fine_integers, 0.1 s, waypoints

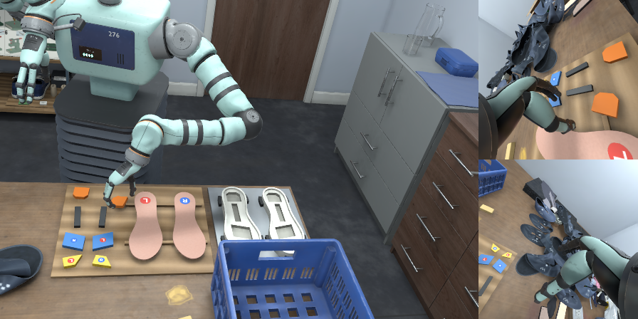R 496 -15 411, 0 0 -100, 100 0 0, 81, tips 13 -10 103, 18 89 104, 3 90 105. L 435 159 82, 1 12 -99, -76 64 7, 51, tips 12 -7 104, 18 -72 105, 4 -71 105. Base. Camera 1394 432 961, -81 2 -58, -9 98 16
49613,-1536,41081,-22231,-22172,-12,8060,1259,-1034,10330,1784,8897,10428,338,8962,10529,43546,15899,8175,-12930,27920,1612,5142,1250,-732,10409,1777,-7162,10496,363,-7107,10501,0,0,0

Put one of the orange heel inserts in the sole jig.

49592,-1580,41086,-22235,-22194,19,8060,1258,-1031,10331,1785,8896,10429,337,8960,10529,39486,14228,8185,-3724,30745,2919,5146,1253,-707,10407,1778,-7182,10497,364,-7128,10504,71,35,-3
